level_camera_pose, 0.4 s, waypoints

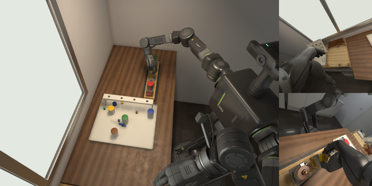R 101 1033 1026, 1 100 0, 41 0 -91, 25, tips 14 27 124, 24 66 125, 6 67 126, -10 40 59, -21 40 54. L 104 594 140, 0 100 0, 96 0 28, 96, tips 15 12 123, 21 -106 124, 4 -106 125, -13 -107 122, -28 -104 102. Base. Camera 1154, 0 79 61, 100 0 0
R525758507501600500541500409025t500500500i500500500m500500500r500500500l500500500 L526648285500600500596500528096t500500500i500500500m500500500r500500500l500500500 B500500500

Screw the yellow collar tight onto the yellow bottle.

R525758507500600500522500402031t500497500i500503500m501502500r500500502l500500501
